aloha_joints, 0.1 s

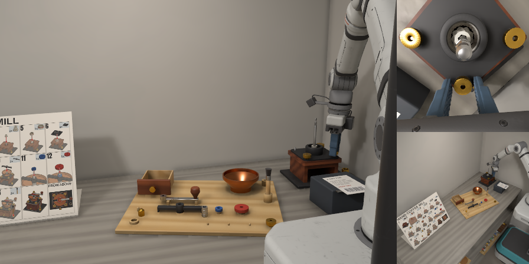R joints 23 47 87 3 44 -72, 628 -237 108, 4 3 -100, 72 -70 1, 30. Torso joints 512. Base. Camera -391 449 488, 94 -23 -26, -25 -97 -3
[0.410, 0.829, 1.524, 0.061, 0.763, -1.254, 0.28, 0.512, 0.000, 0.000, 0.000]

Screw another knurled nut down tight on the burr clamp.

[0.409, 0.830, 1.522, 0.060, 0.765, -1.258, 0.28, 0.512, 0.000, 0.000, 0.000]
